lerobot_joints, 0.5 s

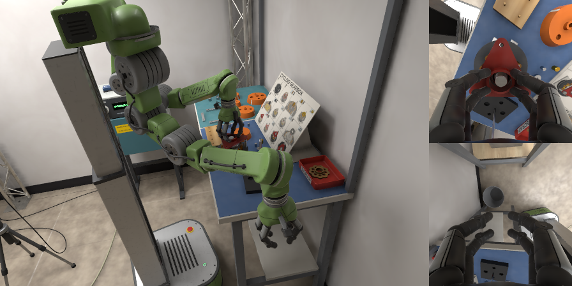R joints 64 -18 77 48 138 130 -96, 286 -576 131, 10 -2 -99, -97 24 -10, 25, tips 18 -20 146, 18 21 147, -18 21 147, -18 -20 147. L joints -38 -19 70 59 123 144 -3, 393 -48 128, 0 0 -100, 96 28 0, 32, tips 19 24 146, 18 -24 146, -18 -25 146, -18 25 146. Torso joints 776. Base. Camera 9 -951 759, 27 79 -56, 92 -38 -11
{"right_j1.pos": 64.3, "right_j2.pos": -18.0, "right_j3.pos": 77.4, "right_j4.pos": 47.6, "right_j5.pos": 137.8, "right_j6.pos": 130.1, "right_j7.pos": -96.2, "right_grip.pos": 20, "right_thumb_x.pos": 18.3, "right_thumb_y.pos": -20.3, "right_thumb_z.pos": 146.4, "right_index_x.pos": 18.4, "right_index_y.pos": 20.7, "right_index_z.pos": 146.6, "right_middle_x.pos": -18.4, "right_middle_y.pos": 20.6, "right_middle_z.pos": 146.6, "right_ring_x.pos": -18.4, "right_ring_y.pos": -20.4, "right_ring_z.pos": 146.7, "left_j1.pos": -37.9, "left_j2.pos": -19.2, "left_j3.pos": 70.5, "left_j4.pos": 59.4, "left_j5.pos": 123.4, "left_j6.pos": 143.6, "left_j7.pos": -2.5, "left_grip.pos": 25, "left_thumb_x.pos": 19.0, "left_thumb_y.pos": 23.8, "left_thumb_z.pos": 145.9, "left_index_x.pos": 18.4, "left_index_y.pos": -24.2, "left_index_z.pos": 145.9, "left_middle_x.pos": -18.4, "left_middle_y.pos": -25.1, "left_middle_z.pos": 146.0, "left_ring_x.pos": -18.4, "left_ring_y.pos": 25.2, "left_ring_z.pos": 146.2, "t1.pos": 776.2, "forward.pos": 0.0, "left.pos": 0.0, "turn_left.pos": 0.0}

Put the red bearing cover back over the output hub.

{"right_j1.pos": 64.2, "right_j2.pos": -17.8, "right_j3.pos": 77.3, "right_j4.pos": 47.5, "right_j5.pos": 137.8, "right_j6.pos": 130.1, "right_j7.pos": -96.1, "right_grip.pos": 20, "right_thumb_x.pos": 18.3, "right_thumb_y.pos": -20.3, "right_thumb_z.pos": 146.4, "right_index_x.pos": 18.4, "right_index_y.pos": 20.6, "right_index_z.pos": 146.6, "right_middle_x.pos": -18.4, "right_middle_y.pos": 20.6, "right_middle_z.pos": 146.6, "right_ring_x.pos": -18.4, "right_ring_y.pos": -20.4, "right_ring_z.pos": 146.5, "left_j1.pos": -37.8, "left_j2.pos": -18.5, "left_j3.pos": 67.8, "left_j4.pos": 60.3, "left_j5.pos": 125.1, "left_j6.pos": 141.4, "left_j7.pos": -0.9, "left_grip.pos": 14, "left_thumb_x.pos": 18.7, "left_thumb_y.pos": 8.5, "left_thumb_z.pos": 140.6, "left_index_x.pos": 20.4, "left_index_y.pos": -0.7, "left_index_z.pos": 136.8, "left_middle_x.pos": -16.4, "left_middle_y.pos": -0.6, "left_middle_z.pos": 137.0, "left_ring_x.pos": -16.4, "left_ring_y.pos": 0.6, "left_ring_z.pos": 137.1, "t1.pos": 776.2, "forward.pos": 0.0, "left.pos": 0.0, "turn_left.pos": 0.0}
